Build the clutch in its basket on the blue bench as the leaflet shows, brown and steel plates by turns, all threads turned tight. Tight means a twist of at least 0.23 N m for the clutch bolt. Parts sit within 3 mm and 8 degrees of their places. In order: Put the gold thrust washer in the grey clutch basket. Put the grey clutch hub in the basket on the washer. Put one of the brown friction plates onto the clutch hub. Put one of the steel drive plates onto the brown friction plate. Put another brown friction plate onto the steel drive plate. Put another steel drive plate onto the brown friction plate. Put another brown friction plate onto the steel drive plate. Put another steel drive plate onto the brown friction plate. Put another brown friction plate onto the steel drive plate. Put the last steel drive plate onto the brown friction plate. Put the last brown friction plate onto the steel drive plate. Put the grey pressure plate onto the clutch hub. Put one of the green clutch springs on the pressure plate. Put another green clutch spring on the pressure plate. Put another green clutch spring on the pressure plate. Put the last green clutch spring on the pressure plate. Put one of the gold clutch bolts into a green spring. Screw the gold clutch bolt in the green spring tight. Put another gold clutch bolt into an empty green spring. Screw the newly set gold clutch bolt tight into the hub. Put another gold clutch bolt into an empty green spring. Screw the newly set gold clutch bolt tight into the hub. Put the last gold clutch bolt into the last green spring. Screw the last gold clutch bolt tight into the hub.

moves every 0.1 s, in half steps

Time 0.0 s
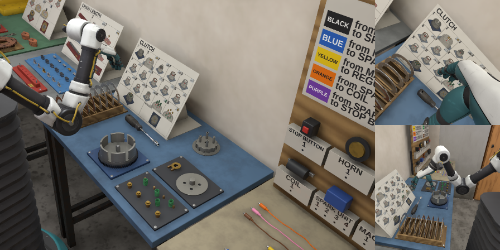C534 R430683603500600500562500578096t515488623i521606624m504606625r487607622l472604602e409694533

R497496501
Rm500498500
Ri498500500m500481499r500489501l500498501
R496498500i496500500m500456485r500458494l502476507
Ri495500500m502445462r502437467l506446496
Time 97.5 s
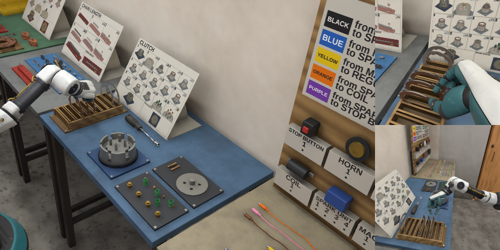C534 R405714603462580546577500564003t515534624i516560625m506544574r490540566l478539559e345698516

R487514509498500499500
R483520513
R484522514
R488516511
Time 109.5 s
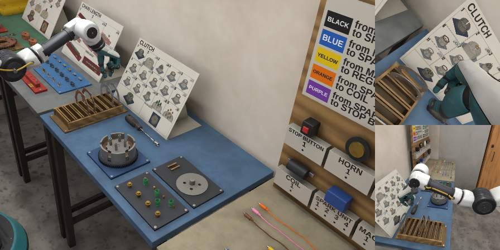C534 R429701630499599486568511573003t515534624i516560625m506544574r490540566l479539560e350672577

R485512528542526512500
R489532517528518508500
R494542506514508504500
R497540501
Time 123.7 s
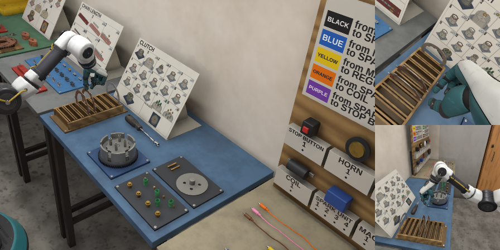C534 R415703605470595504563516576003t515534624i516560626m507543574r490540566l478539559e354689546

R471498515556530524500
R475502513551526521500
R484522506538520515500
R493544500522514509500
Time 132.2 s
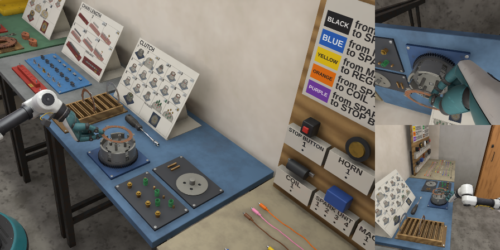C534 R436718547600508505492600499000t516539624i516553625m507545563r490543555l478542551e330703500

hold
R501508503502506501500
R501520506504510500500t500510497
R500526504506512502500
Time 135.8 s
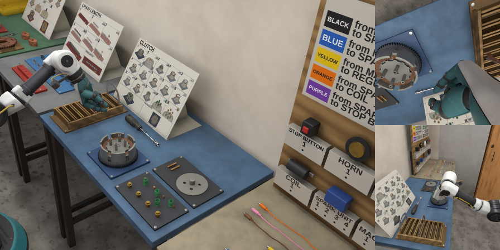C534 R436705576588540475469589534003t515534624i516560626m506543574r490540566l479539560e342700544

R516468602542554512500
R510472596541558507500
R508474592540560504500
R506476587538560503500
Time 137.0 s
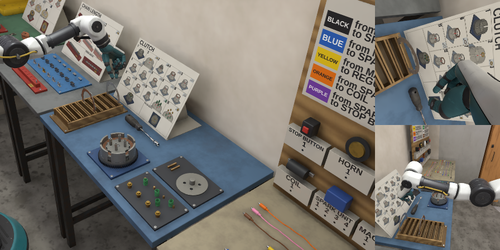C534 R437699625518588456550531581003t515534624i516560626m506543574r490540566l479539560e353659582

R491496551550546515500
R487498546554542515500
R485502542558538518500
R485508538553532517500
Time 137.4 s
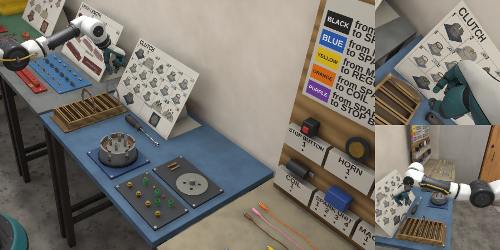C534 R434700636497600491570508571003t515534624i516560626m506543574r490540566l479539560e354661580

R489522529542524512500
R491538518528516508500
R496544507514508504500
R497538501
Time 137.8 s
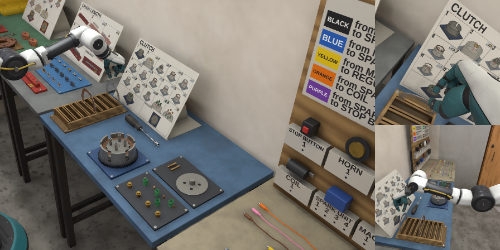C534 R433708640491599509577501564003t515534624i516560626m506543574r490540566l479539560e352669577

R497522498
hold
hold
R496496500
R496498500
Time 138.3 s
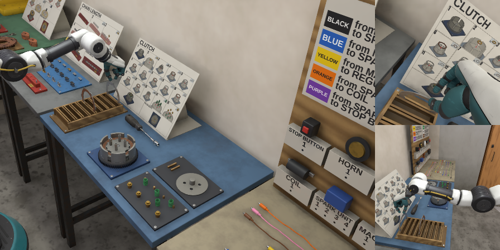C534 R433710640492599509577501564003t515534624i516560626m506543574r490540566l479539560e352670576

R496504500
R493512500
R491520499499500497500
R491522499
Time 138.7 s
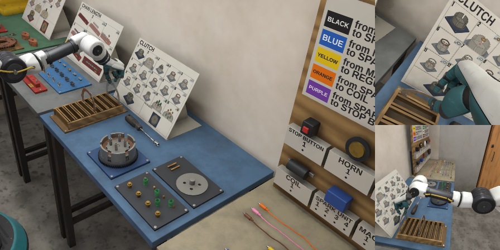C534 R433714640493599509577500564003t515534624i516560626m506543574r490540566l479539560e351671576

R493518500
R494514501
hold
R497500501
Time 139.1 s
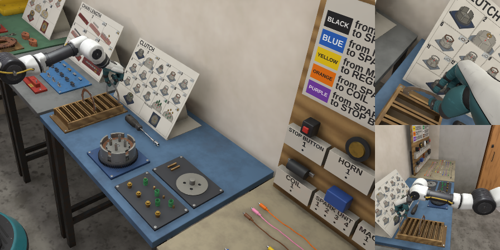C534 R432717640493599509577500564003t515534624i516560626m506543574r490540566l479539560e351672576

hold
Rt500504500i501495500
hold
Rt500504500i501494500
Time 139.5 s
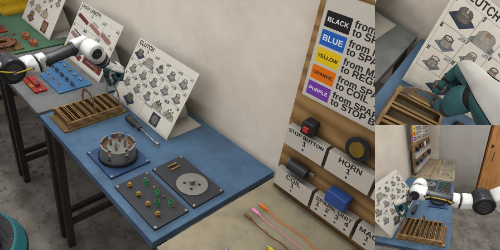C534 R432717640493599509577500564000t515537624i516556626m506543574r490540566l479539560e351672576

Rt500504500i501494500
Rt499504500
Rt500504500i500497499
Rt500504498i500495498m500500499
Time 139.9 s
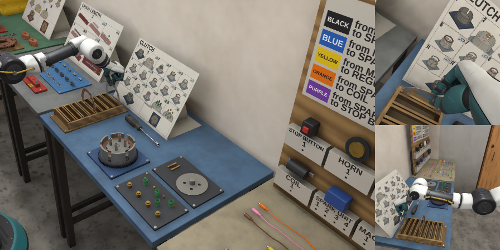C534 R432717640493599509577500564000t515539625i517553626m506543574r490540566l479539560e351672576

Rt501508496i501490496m500500497r500500498l500500498
Rt501512495i502486495r500500497
R496496500m500500497r500500497l501500497
Ri502488495m500500497r500500497
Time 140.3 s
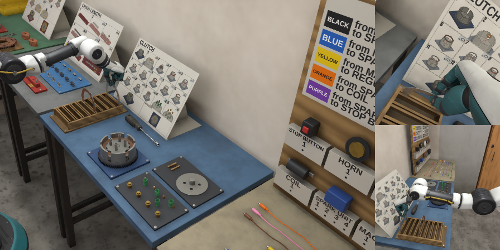C534 R432717640493599509577500564000t515539624i517551625m506544571r490540563l479539557e351672576

Rm500500497r500500497l501501498
Rm500500497r500500497l500500498
hold
Rm500500497r500501497l500500498
R496486500
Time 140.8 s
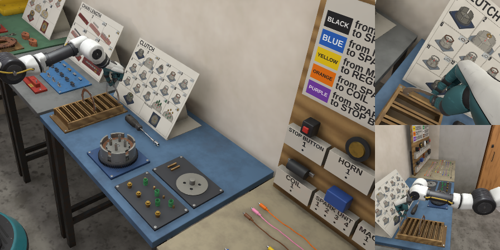C534 R432717640493599509577500564000t515540624i517551625m506544567r490540559l479540554e351672576

R496470500m500500497r500501497l500501498
R496456500
R497444501
R497436501t502512496m500501498r500501499l500501499
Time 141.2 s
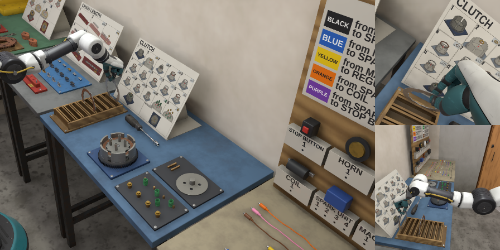C534 R432710640493599509577500564000t515540624i517551625m506544564r490541557l478541552e351672576

R497432498
R497424498
R497408498499498502500
R500414493491490499500
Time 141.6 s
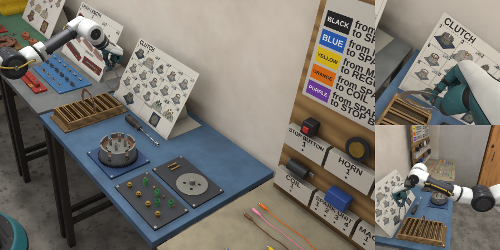C534 R432694640492599509577500564000t515540624i517551625m506545563r490542556l478541551e353667578

R505444482479476496500
R508476472471464493500
R510496469468458494500
R511506467467458493500
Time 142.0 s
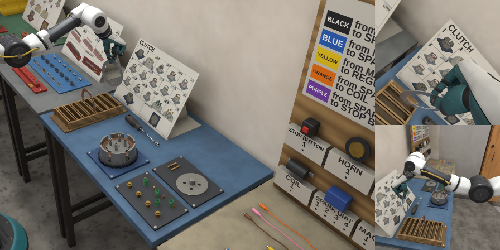C534 R435688634497599489560511579000t515540624i517551625m506545563r490542556l478541551e357656580

R510508466465458492500
R506508464468456491500
R504508460470454491500
R504510457470454491500
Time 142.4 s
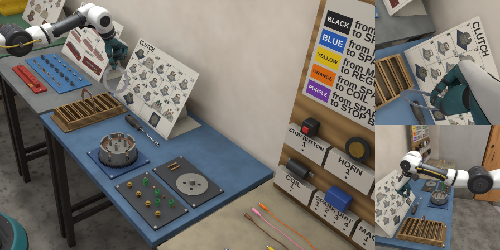C534 R438690626510594467534528590000t515540624i517551625m506545563r490542556l478541551e359647580

R504512457471452489500
R501510458473452490500
R500512455473452490500
R500510452473454490500
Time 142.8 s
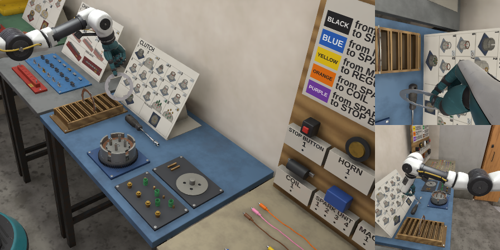C534 R440693617530585456505544589000t515540624i517551625m506545563r490542556l478541551e359651579

R497514448473452490500
R497512446474452488500
R498512444476452489500
R496512443475452491500
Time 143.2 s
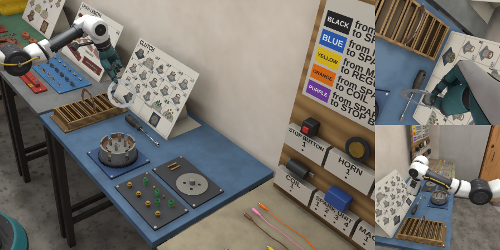C534 R441696606552573456480560577000t515540624i517551625m506545563r490542556l478541551e357665574

R495514440473452490500
R495514437473454487500
R494516432474454486500
R493516429474454486500
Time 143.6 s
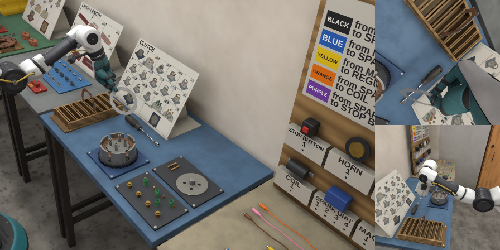C534 R442700593572560465463576554000t515539624i517551625m506545563r490542556l478541551e354679565

R492516424472456485500
R489516420470458481500
R488520414472458477500
R485522408474460474500t503513495i502490496r500501499
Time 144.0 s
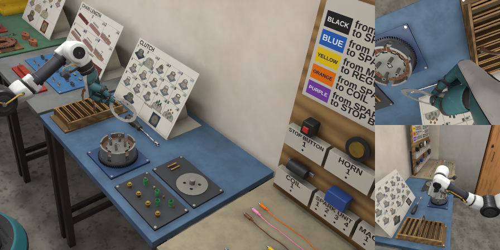C534 R441703576588543481462589524000t515539624i517551625m506545563r490542556l478541551e348693549

R483522397474464469500
R479522394479470465500
R480522397483474463500
R480526412489478469500
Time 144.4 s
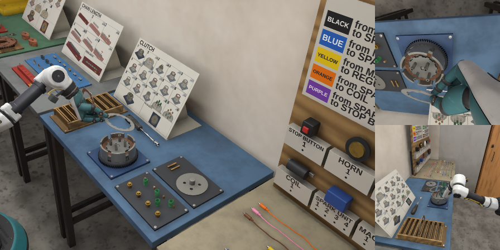C534 R438708555598519498481598503000t515540624i517551625m506545563r490543556l478541551e338703516

R485536441492486479500
R492542469496492488500
R496540491499498494500
R497530501
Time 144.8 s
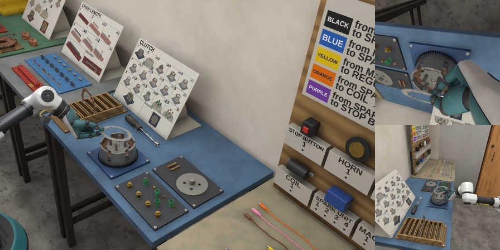C534 R436716546600508504492600498000t515540624i517551625m506545563r490543556l478541551e331702500

R498516503
hold
hold
R500504500507498497500
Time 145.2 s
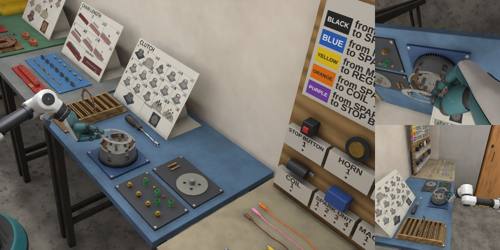C534 R436718547600508504492600498000t515540624i517551625m506545563r490543556l478541551e330703501

R501514503515496495500
R501524503520496494500
R501526503523496493500
R501524503
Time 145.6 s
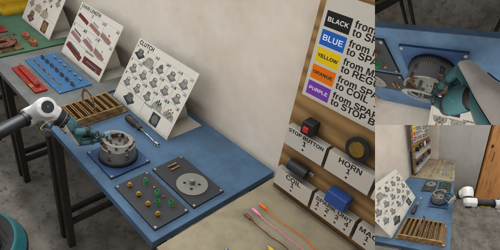C534 R437723547600504507495599512000t515540624i517551625m506545563r490543556l478541551e328702497

R499518502507498497500
R498512503
R499512502
R499510502
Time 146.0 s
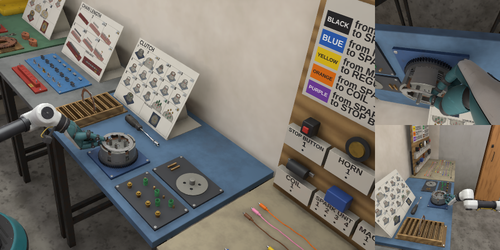C534 R437727547600502508496599514000t515540624i517551625m506545563r490543556l478541551e327703497

R499512502
R499510502
R499508502
hold
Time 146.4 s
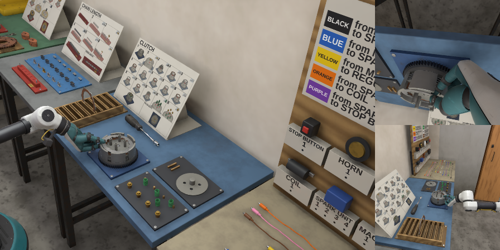C534 R437729547600502508497599514000t515540624i517551625m506545563r490543556l478541551e326703498

hold
hold
R499498502t501506498i500495498
R499496502t501500500i500501500
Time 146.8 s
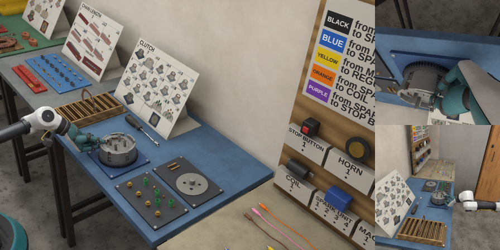C534 R437729547600502508496599514000t515539624i517551625m506545563r490543556l478541551e326703498

R499494502t500498500i500502500
R496496502
R488498500
R478498498
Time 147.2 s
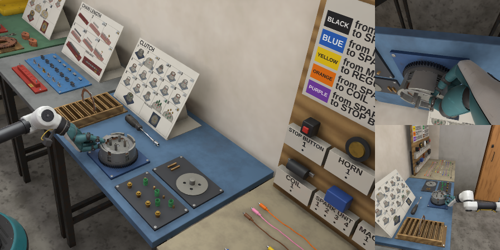C534 R436729547600502508496599514000t515537624i517552625m506545563r490543556l478541551e326703497

R469496497
R469492497t500498500i499504500
R475476498t500499500i499505500
R485456502499502502500t500498500i499506500m500499505r500498504l500499501
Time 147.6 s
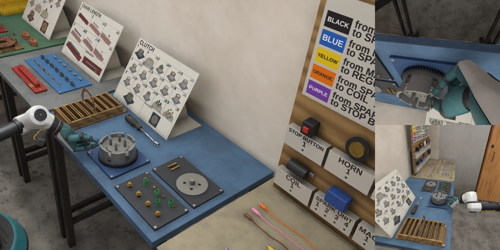C534 R430727546600502508496599515000t515536624i516556625m506545563r490543556l478541551e322703493

R494438513498506506500r500499503l501498505
R501428524497512512500t500498500m500499508r500498507l500499504
R507438545497522524500r500499504l500499503
R510456563496532533500m500501504l500500502
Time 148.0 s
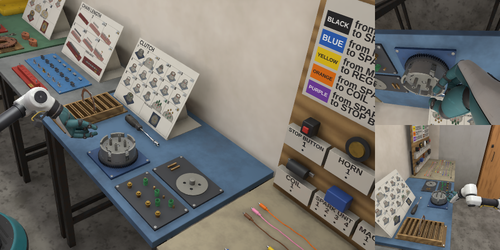C534 R430715550599512499488598513002t515534624i516560625m506543571r490540562l478540556e329704501

R509466579501540536500m500500502r500500502
R506468587510548537500m500500502l501500502
R504468590519554533500m500500502r500500502
R503472585528558527500r500500502l500500502
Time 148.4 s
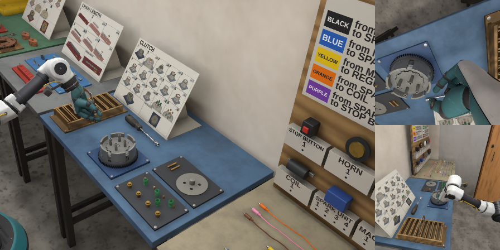C534 R431710566588537470470592527003t515534624i516560625m506543573r490540564l479539558e339702540

R501478577532560520500r500500502
R498480570534562514500l500500501
R495482563533560511500
R495482561533562511500
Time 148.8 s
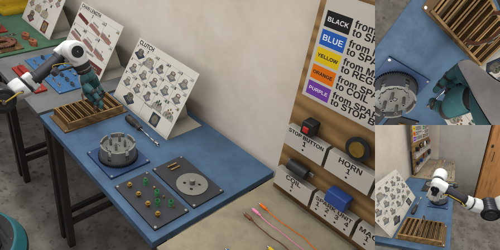C534 R431707580563557447479578559003t515534624i516560625m506544574r490540566l478539559e347691558

R495482556533562511500
R493484552533562511500
R491486548533562511500
R490486546533562511500
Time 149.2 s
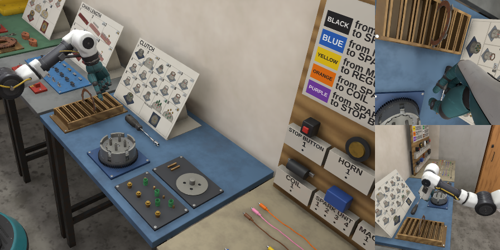C534 R429705591531575441505561579003t515534624i516560625m506544574r490540566l478539559e352681566

R489486543535560513500
R487486539537558516500
R485488535540556519500
R484488533542554520500
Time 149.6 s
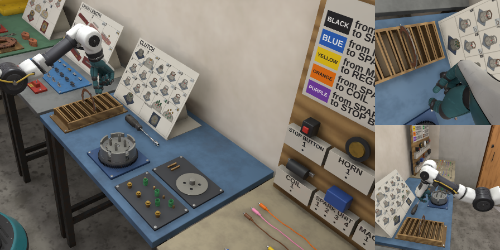C534 R425704600498590457534541584003t515534624i516560625m506544574r490540566l478539559e355677565

R483490530544550521500
R480492528547550523500
R478494524552546523500
R477496521554540523500
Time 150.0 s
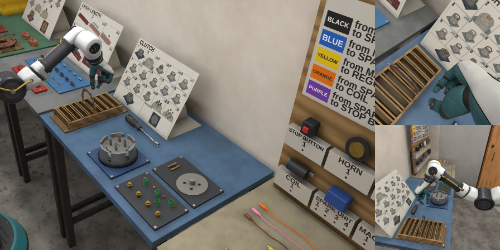C534 R421703608473596494559521578003t515534624i516560625m506544574r490540566l478539559e356682556

R475498520557534522500
R474498519557532522500
R477508514549528519500
R487530506535518515500
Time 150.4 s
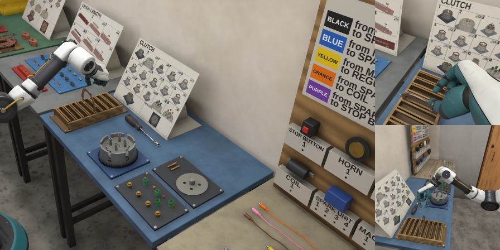C534 R416703613463585537574503567003t515534624i516560625m506544574r490540566l478539559e353692538

R497548498521510508500
R502548494
R502534494
R500516496
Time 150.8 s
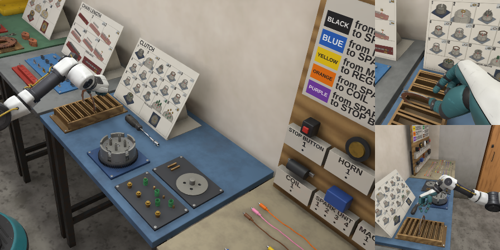C534 R416713613461580546577500564003t515534624i516560625m506544574r490540566l478539559e350695533

hold
hold
hold
R490506508
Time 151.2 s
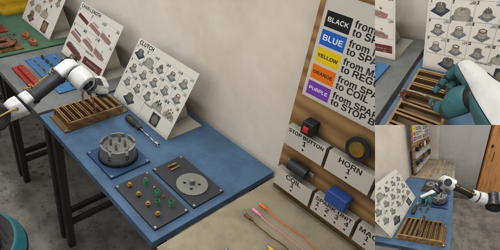C534 R416714612461580546577500564003t515534624i516560625m506544574r490540566l478539559e350695532

R484518514500502500500
R483524515
R485520512
R490510508
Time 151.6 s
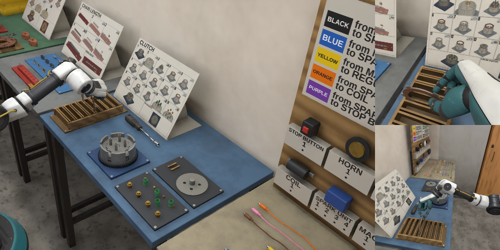C534 R414719615462580546577500564003t515534624i516560625m506544574r490540566l478539559e347697534

hold
hold
Rt500504500i500497500
R497496501
Ri500496500
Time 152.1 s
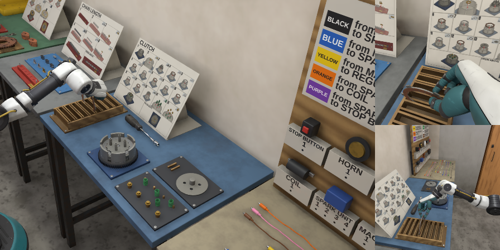C534 R414719616462580546577500563000t515537624i516558625m506544574r490540566l478539559e347697535

Rt500503500i500496500
Rt500503500i500496500
Rt500503500i501496500
Rt500500499i500499500
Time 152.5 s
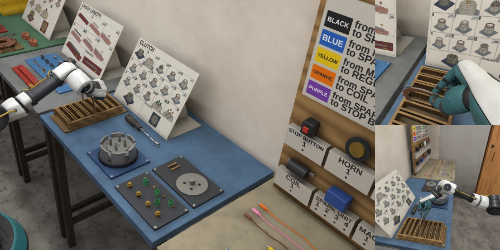C534 R414719616462580546577500563000t515539624i516554626m506544574r490540566l478539559e347697535

Rt500504498i501495498m500500499r500500499l500500499
Rt501509497i502491496m500500497r500500497l501500497
hold
Rm500500497r500500497l501501497
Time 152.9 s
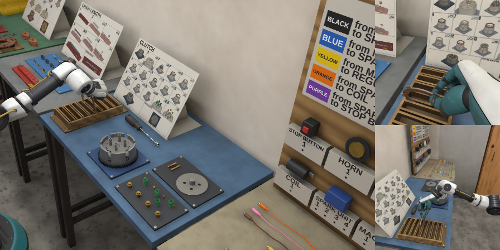C534 R414719616462580546577500563000t515540624i517553625m506544571r491540563l479539557e347697535

Rm500500497r500500497l500500498
Rm500500497l500500498
Rm500500497r500500497l500500498
hold
R497494501m500500497r499501497l500501498
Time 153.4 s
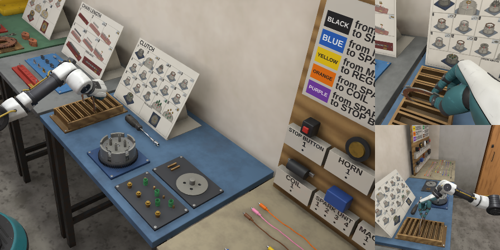C534 R414719616462580546577500563000t516540624i517553625m506544567r491540559l479540554e347697535

R497480501
R497462501m500500497l500501498
R497446501m500501498r500501499
R497438498
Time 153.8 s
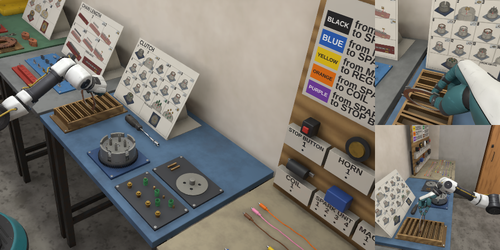C534 R414713616462580546577500563000t516540624i517553625m506544564r490541557l478541551e348696535

R497434498
R497430501t501508497i500492497m500500499r500501499
R497414501498498499500
R501404498492494497500
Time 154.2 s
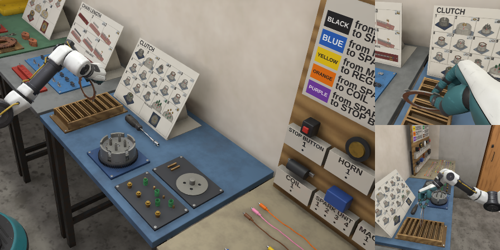C534 R414698616462580546577500564000t515540623i516553625m506545563r490542556l478541551e353693536

R511432490480486494500
R521470485465478492500
R526496481456472491500
R526506481453468489500
